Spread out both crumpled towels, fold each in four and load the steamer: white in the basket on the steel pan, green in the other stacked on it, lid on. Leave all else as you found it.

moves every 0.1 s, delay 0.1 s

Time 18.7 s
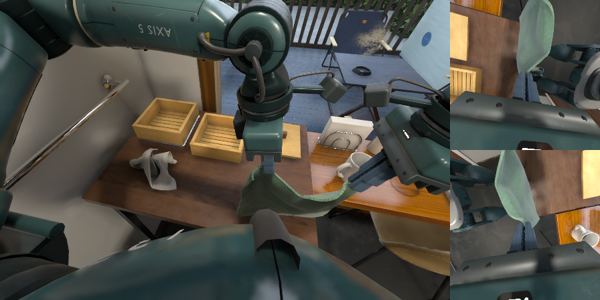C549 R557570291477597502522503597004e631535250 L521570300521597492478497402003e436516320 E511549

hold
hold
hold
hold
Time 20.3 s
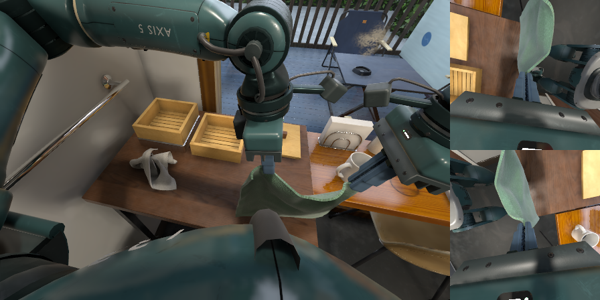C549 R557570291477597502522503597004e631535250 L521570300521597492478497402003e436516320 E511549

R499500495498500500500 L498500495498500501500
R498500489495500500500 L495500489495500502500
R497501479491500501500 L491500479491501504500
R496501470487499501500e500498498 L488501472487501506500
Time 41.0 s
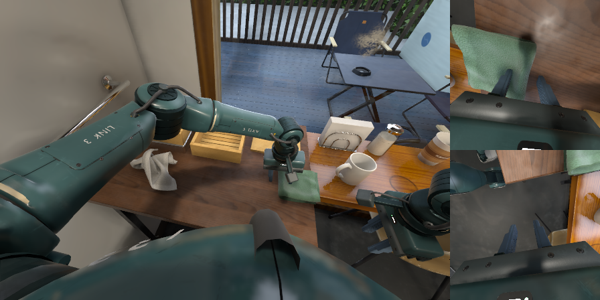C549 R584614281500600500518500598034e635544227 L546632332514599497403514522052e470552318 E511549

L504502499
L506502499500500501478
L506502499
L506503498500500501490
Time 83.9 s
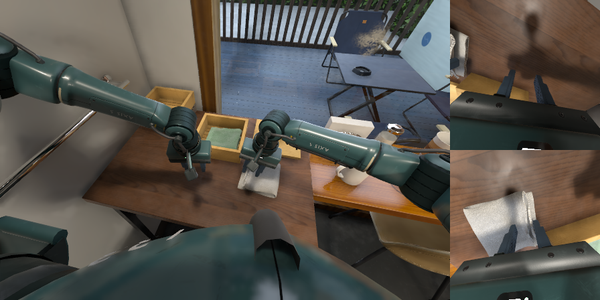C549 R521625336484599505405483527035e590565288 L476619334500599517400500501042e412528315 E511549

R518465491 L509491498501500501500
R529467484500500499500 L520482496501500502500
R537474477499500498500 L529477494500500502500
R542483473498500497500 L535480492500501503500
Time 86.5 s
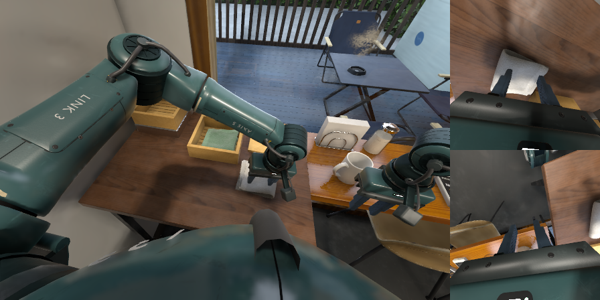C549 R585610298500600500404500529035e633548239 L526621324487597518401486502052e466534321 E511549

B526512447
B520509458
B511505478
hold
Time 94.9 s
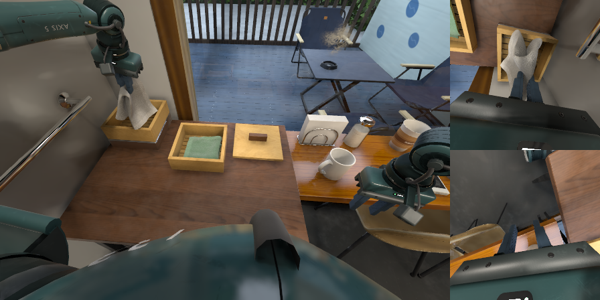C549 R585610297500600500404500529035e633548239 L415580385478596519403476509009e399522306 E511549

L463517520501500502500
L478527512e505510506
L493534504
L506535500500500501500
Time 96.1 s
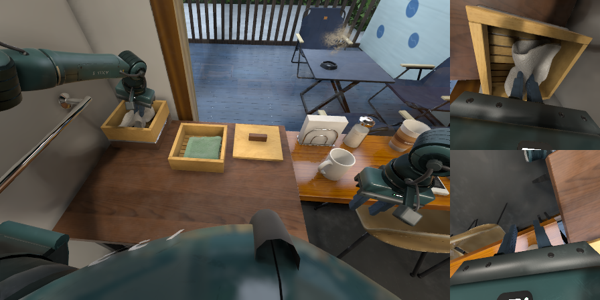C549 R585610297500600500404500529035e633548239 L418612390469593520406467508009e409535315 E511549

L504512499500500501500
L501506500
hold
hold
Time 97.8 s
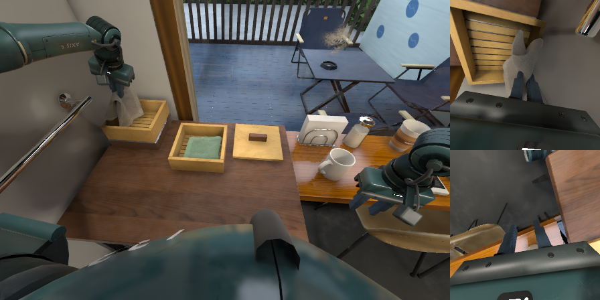C549 R585610297500600500404500529035e633548239 L403589392468593520406466509009e403526310 E511549

L497498500
hold
hold
hold
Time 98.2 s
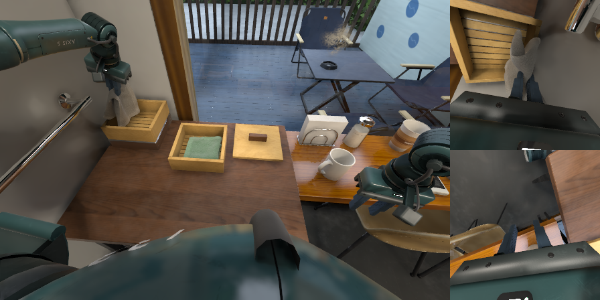C549 R585610297500600500404500529035e633548239 L402588392468593520406466509009e402526309 E511549

hold
hold
hold
hold
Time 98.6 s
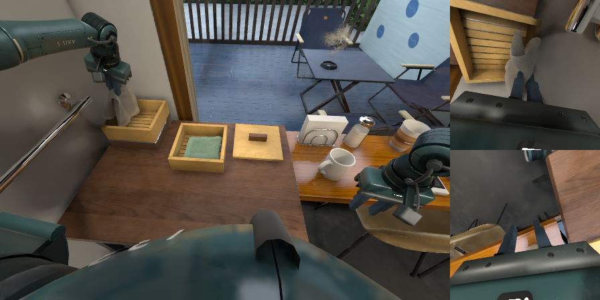C549 R585610297500600500404500529035e633548239 L402588392468593520406466509009e402526309 E511549

hold
hold
hold
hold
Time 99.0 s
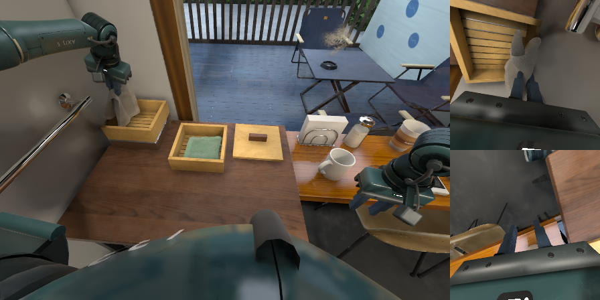C549 R585610297500600500404500529035e633548239 L402588392468593520406466509009e402526309 E511549

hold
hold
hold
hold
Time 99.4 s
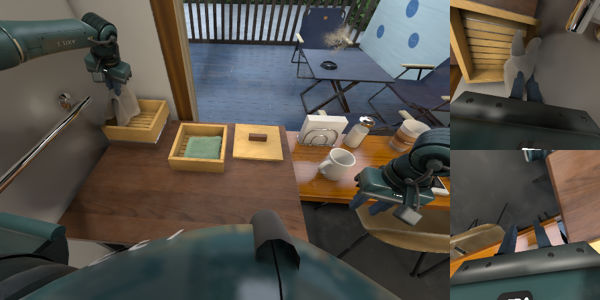C549 R585610297500600500404500529035e633548239 L402588392468593520406466509009e402526309 E511549

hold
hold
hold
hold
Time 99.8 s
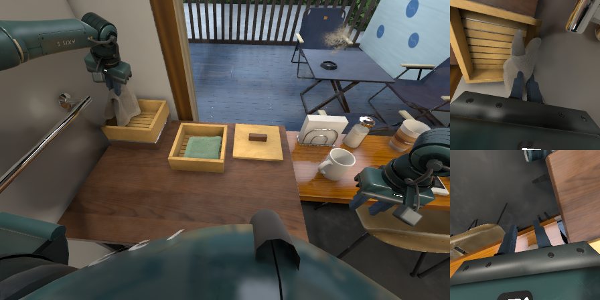C549 R585610297500600500404500529035e633548239 L402588392468593520406466509009e402526309 E511549

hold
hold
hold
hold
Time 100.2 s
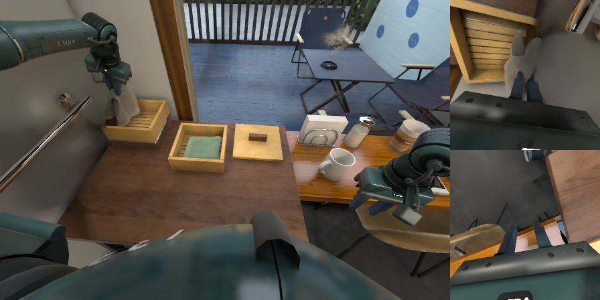C549 R585610297500600500404500529035e633548239 L402588392468593520406466509009e402526309 E511549

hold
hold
L497499500502497501500
L493498501504493501500e499496498
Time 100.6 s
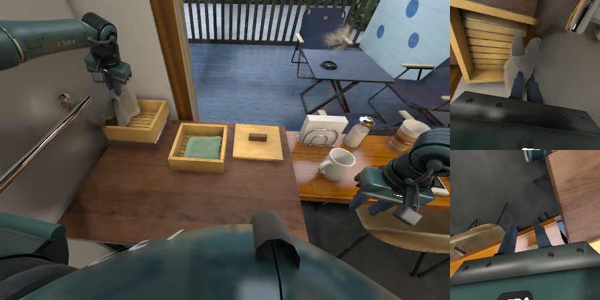C549 R585610297500600500404500529035e633548239 L402588392468592521406466507009e402526309 E511549

L487497502507488501500e498495497
L484497502509484501500
L491505500507488500500
L504513500503495499500
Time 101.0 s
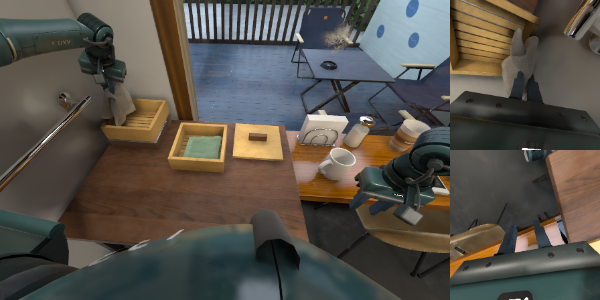C549 R585610297500600500404500529035e633548239 L397587393463590524407465487009e401524308 E511549

L516516499499501498500
L523514498496504496500
L526513497495506497500
L526515497495507498500
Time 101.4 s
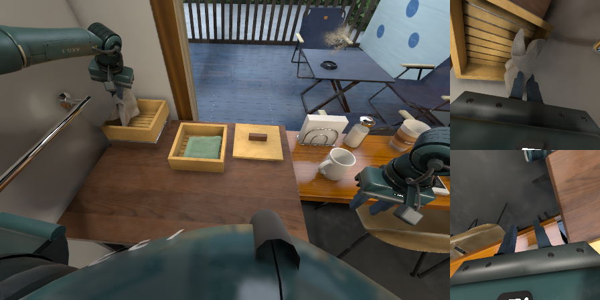C549 R585610297500600500404500529035e633548239 L405593392468592522405468492009e403527310 E511549

L526518497496507500500
L525519497496507500500
L524522497497507501500
L522523498498506501500
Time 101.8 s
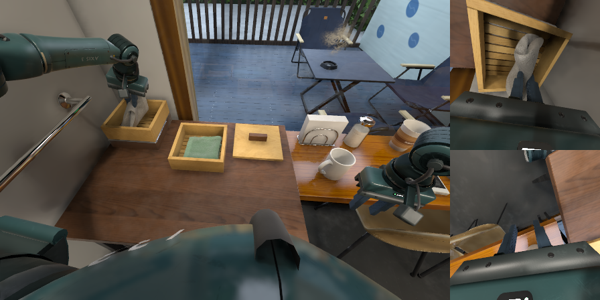C549 R585610297500600500404500529035e633548239 L415601391469593520405468503009e407529313 E511549

L520524498499504502500
L517524498499503502500
L510523499
L502520500
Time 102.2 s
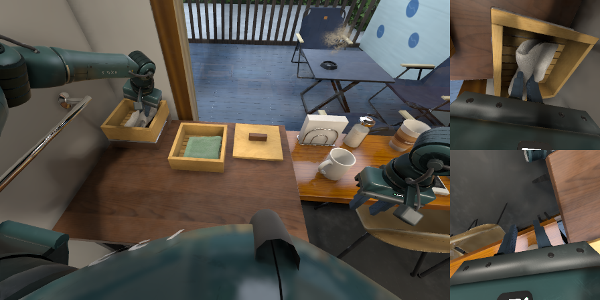C549 R585610297500600500404500529035e633548239 L422611391468593520406466508009e412534316 E511549

L496512500
L495506500500501500500
hold
hold
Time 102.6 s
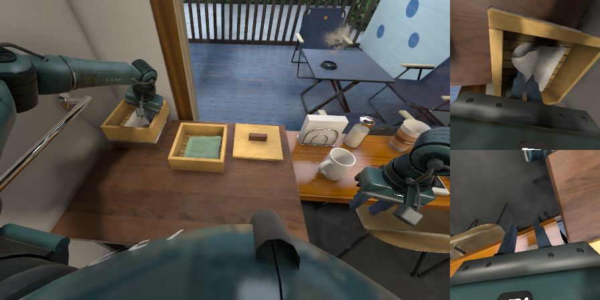C549 R585610297500600500404500529035e633548239 L421615391468593520406466508009e412535316 E511549

hold
L503500500500500497500
L507500500500500493515
L506500499
hold
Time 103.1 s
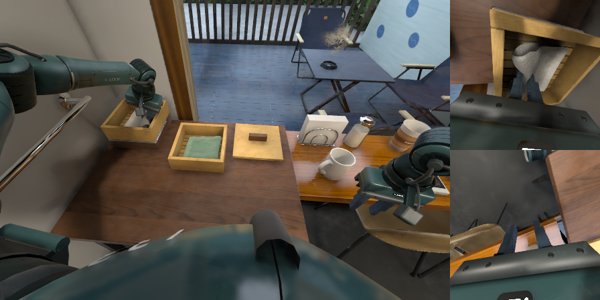C549 R585610297500600500404500529035e633548239 L422615391472594520405470508016e411536315 E511549

hold
hold
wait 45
L500499500
L500492499
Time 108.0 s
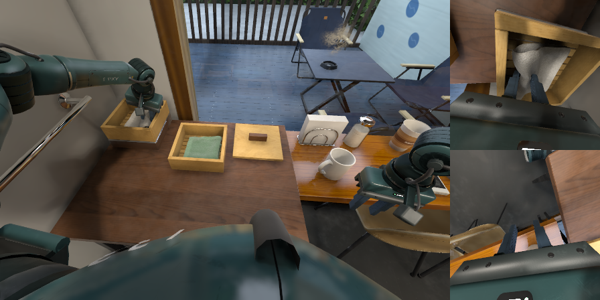C549 R585610297500600500404500529035e633548239 L423614390474594520405472508024e410535315 E511549

L502483498
L507471495
L516466490
L531478484500500498500e499484498
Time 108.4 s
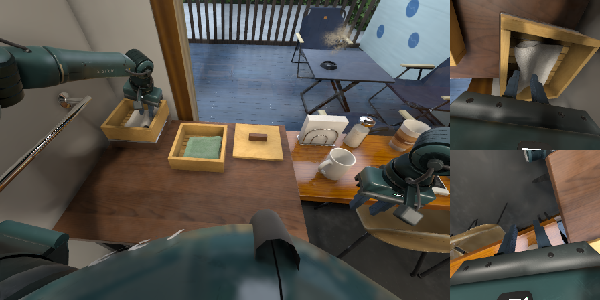C549 R585610297500600500404500529035e633548239 L426604388474594520404472508024e408530313 E511549

L545496481499500496500e507489502
L553504479499500495500
L554501479500500494500
L554495479500500493500
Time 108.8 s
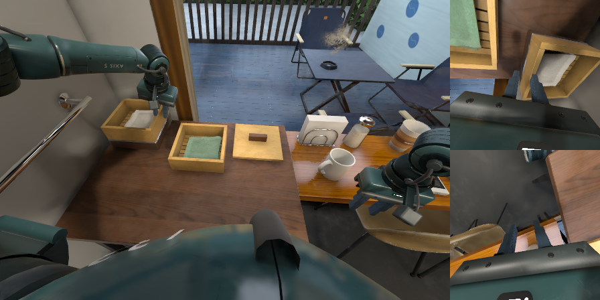C549 R585610297500600500404500529035e633548239 L446603380480596520403478509024e411527315 E511549

L553493479500500492500
L554496479500500492500
L554502479500500492500
L554508480500500491500
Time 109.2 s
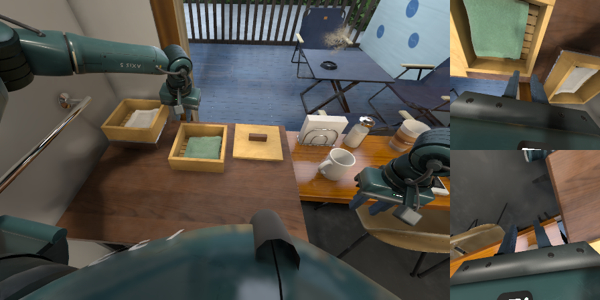C549 R585610297500600500404500529035e633548239 L466602373489597521401487508024e415526316 E511549

L552513480500500492500e522503508
L547517481500500494500
L542518483500500496500
L535519486500500497500
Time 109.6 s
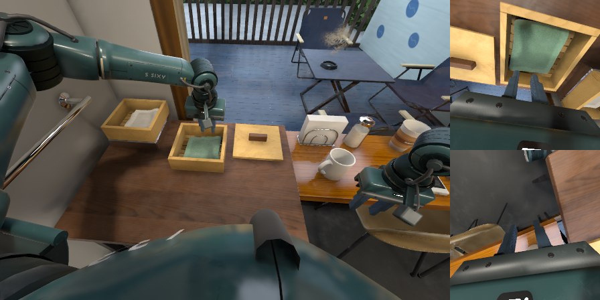C549 R585610297500600500404500529035e633548239 L487607365499598521400497508024e424528320 E511549

L528519489500500498500
L519515493
L511511496
L505505498
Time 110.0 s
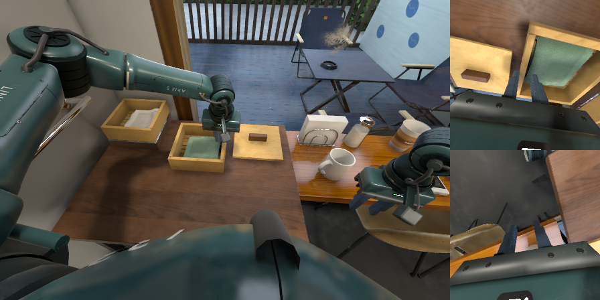C549 R585610297500600500404500529035e633548239 L497614361501598521400499508024e433532322 E511549

hold
L500500500
hold
L499501501
L500506502
L500512503
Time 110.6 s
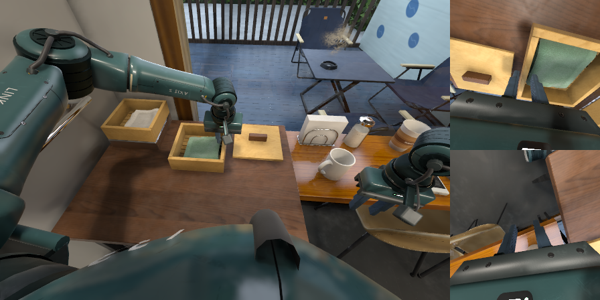C549 R585610297500600500404500529035e633548239 L498615361501598521400499508024e434533323 E511549

L500517504500499499500
L500520506
L500519505
L500515504
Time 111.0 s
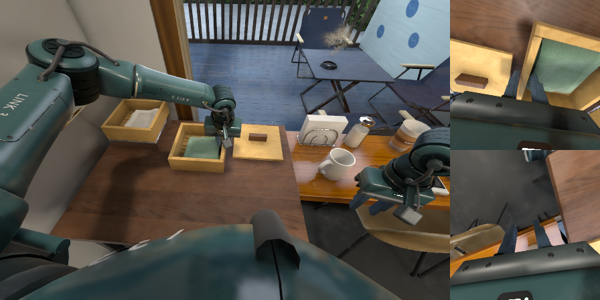C549 R585610297500600500404500529035e633548239 L498622363501598521400500507024e435537323 E511549

L501508502
L500503501
hold
L499500500500500500476
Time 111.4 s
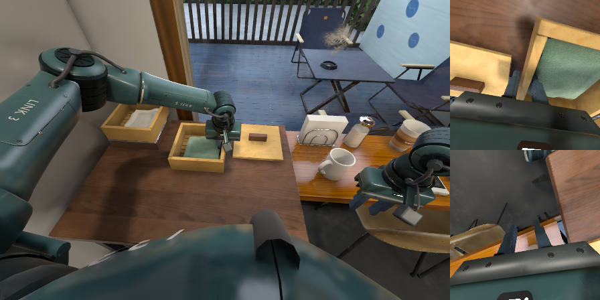C549 R585610297500600500404500529035e633548239 L498626364502598521400500507024e437539323 E511549

L500500500
hold
hold
hold
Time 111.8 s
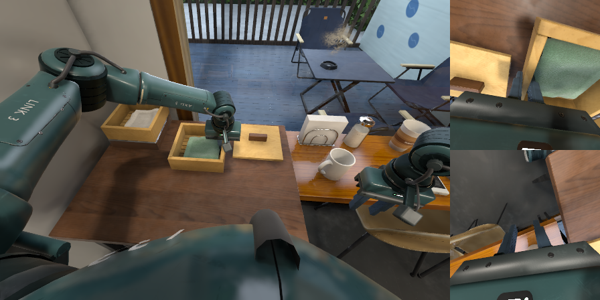C549 R585610297500600500404500529035e633548239 L498626364501598521400500507012e436539323 E511549

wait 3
L499494501
L498486501
L494473503
L491462504
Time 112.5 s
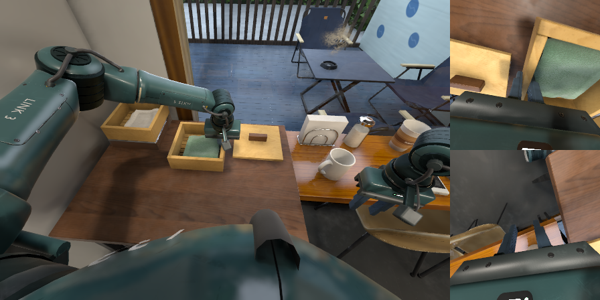C549 R585610297500600500404500529035e633548239 L497622364502598521400501507012e434537323 E511549

L488457506
L487456506
L484458508
L480460509e484478493
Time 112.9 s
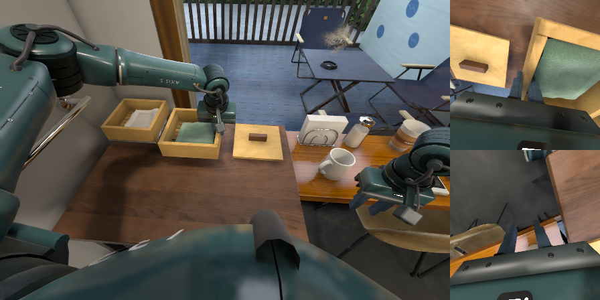C549 R585610297500600500404500529035e633548239 L492605366502598521400501507012e427528321 E511549

L472470512
L464481516
L460490518
L459493519
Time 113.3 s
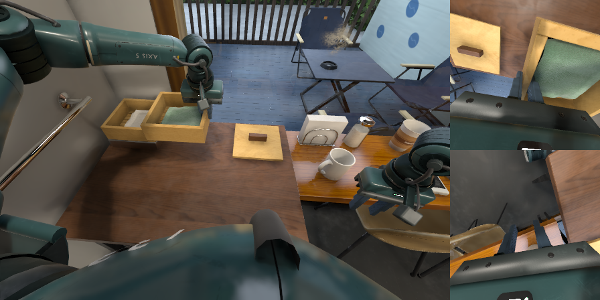C549 R585610297500600500404500529035e633548239 L480594372503598521400501507012e418524317 E511549

L459495519
L458497519
L458499519
L458500518
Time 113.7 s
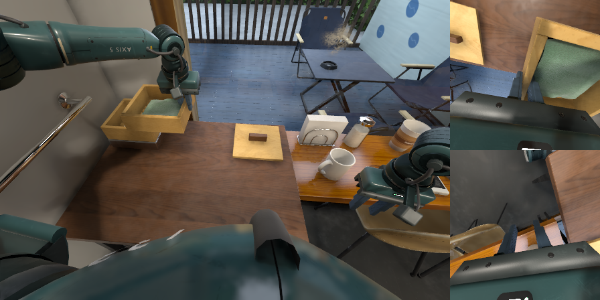C549 R585610297500600500404500529035e633548239 L463593379503598521400501508012e410526314 E511549

L459501518
L459503519500500501500
L460505518e494504497
L463506516e497503499
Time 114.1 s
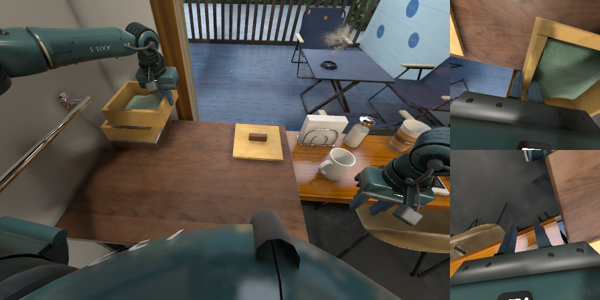C549 R585610297500600500404500529035e633548239 L447593386503598520400501508012e406528312 E511549

L473504513
L482503508
L492501504
L497500501
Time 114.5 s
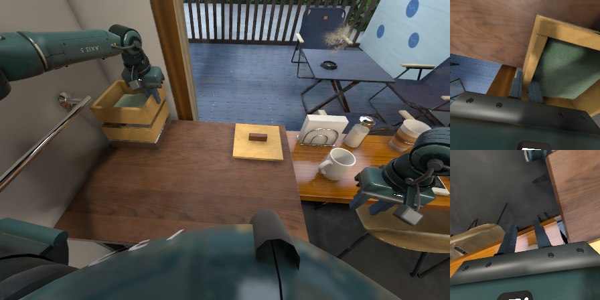C549 R585610297500600500404500529035e633548239 L435596391503598520400501508012e405530312 E511549

hold
L500499500500501502500
hold
hold
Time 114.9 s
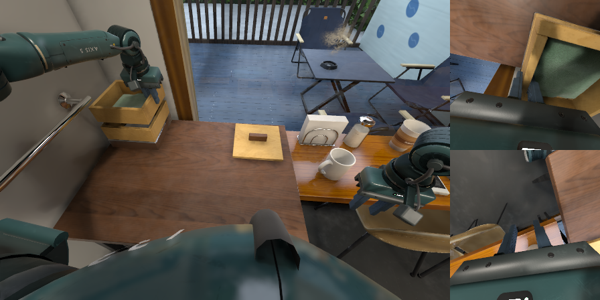C549 R585610297500600500404500529035e633548239 L435596392502598520400500508012e406530312 E511549

hold
L500499499
L500500499501499501500
L500502498502499502500
L500503498502500502500
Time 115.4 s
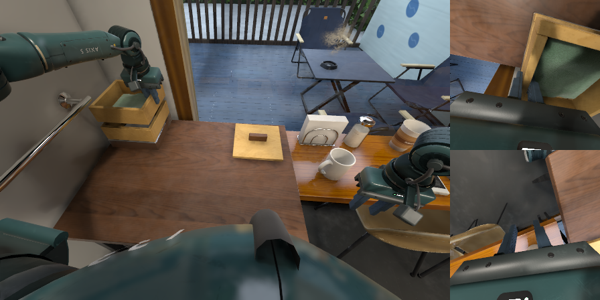C549 R585610297500600500404500529035e633548239 L435597391501598522400499508012e405530312 E511549

L500502498502500502500
L500502498502500502500
L500502498502500501500
L500503498501500501500
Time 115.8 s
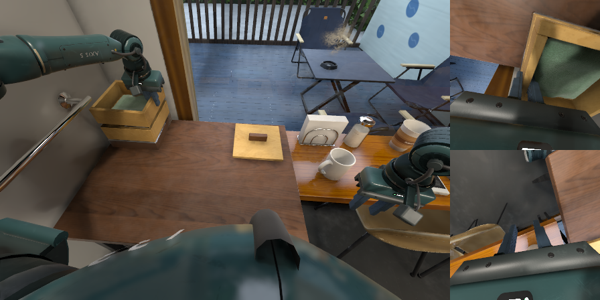C549 R585610297500600500404500529035e633548239 L435598390500597524400498508012e404530311 E511549

L500504499
L501504498
L501502497
L501502498499500500500
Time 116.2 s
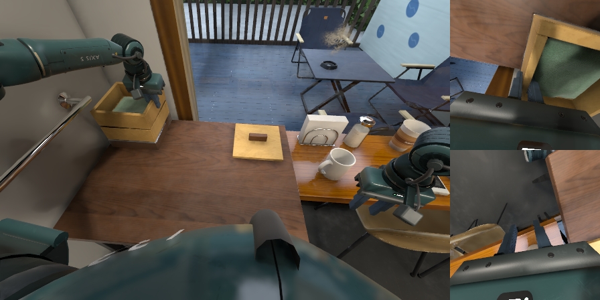C549 R585610297500600500404500529035e633548239 L435600390500597524400498508012e403531311 E511549

L500502499497500499500
L500504500
L500504500498500500500
L500504500
